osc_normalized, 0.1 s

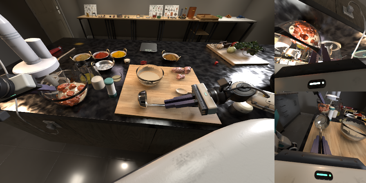R 324 -255 47, 42 80 -43, 89 -47 0, 12. L 590 246 83, 66 -16 -74, 0 98 -22, 14. Base. Head -22 47. Camera 145 -30 403, 63 -26 -73, -38 -93 0

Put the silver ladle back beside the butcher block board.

[0.001, 0.002, -0.016, 0.000, 0.000, 0.000, 1.00, 0.005, 0.001, -0.032, 0.000, 0.000, 0.000, 1.00, 0.000, 0.000, 0.000, 0.000, 0.000]
